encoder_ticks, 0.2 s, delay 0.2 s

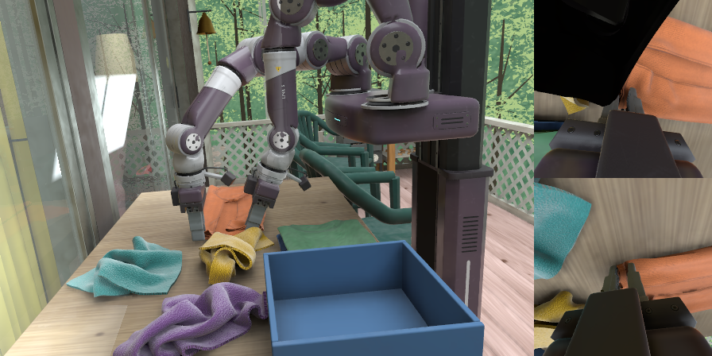R joints -36 84 -4 54 -5 49 39, 495 111 15, -1 -8 -100, 0 -100 8, 19. L joints -16 13 82 83 5 -22 12, 369 106 19, 39 -8 -92, -1 -100 8, 18. Torso joints 766. Base. Camera 357 1016 373, -3 -97 -26, -100 5 -8
1638,3001,2006,2661,1995,2609,2495,19,1863,2201,2983,2995,2101,1795,2181,18,766,0,0,2048

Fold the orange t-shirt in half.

1642,2995,2011,2672,1993,2599,2492,10,1854,2207,2981,2990,2109,1796,2182,9,765,0,0,2048
